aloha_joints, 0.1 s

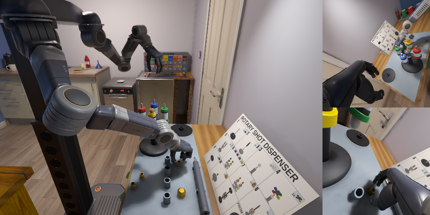R joints 43 59 -112 62 87 -22 -25, 546 -164 43, 0 0 -100, 74 68 0, 36, tips 15 21 124, 24 72 125, 7 71 125, -10 40 66, -21 39 59. L joints 64 56 -58 123 67 -95 5, 411 202 373, 0 0 -100, -83 56 0, 44, tips 15 -17 124, 24 -76 125, 6 -76 125, -10 -40 66, -22 -39 59. Torso joints 789. Base. Camera 485 -734 565, -3 91 -42, 100 4 0
[1.116, 0.976, -1.004, 2.140, 1.175, -1.665, 0.087, 0.45, 0.015, -0.017, 0.124, 0.024, -0.076, 0.125, 0.006, -0.076, 0.125, -0.010, -0.040, 0.066, -0.022, -0.039, 0.059, 0.755, 1.035, -1.962, 1.090, 1.521, -0.391, -0.444, 0.37, 0.015, 0.021, 0.124, 0.024, 0.072, 0.125, 0.007, 0.071, 0.125, -0.010, 0.040, 0.066, -0.021, 0.039, 0.059, 0.789, 0.000, 0.000, 0.000]

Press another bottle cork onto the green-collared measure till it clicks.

[1.116, 0.976, -1.004, 2.140, 1.175, -1.665, 0.086, 0.45, 0.015, -0.017, 0.124, 0.024, -0.076, 0.125, 0.006, -0.076, 0.125, -0.010, -0.040, 0.066, -0.021, -0.039, 0.058, 0.742, 0.995, -1.942, 1.040, 1.544, -0.384, -0.509, 0.37, 0.015, 0.022, 0.124, 0.024, 0.071, 0.125, 0.007, 0.072, 0.125, -0.010, 0.040, 0.066, -0.022, 0.039, 0.059, 0.789, 0.000, 0.000, 0.000]
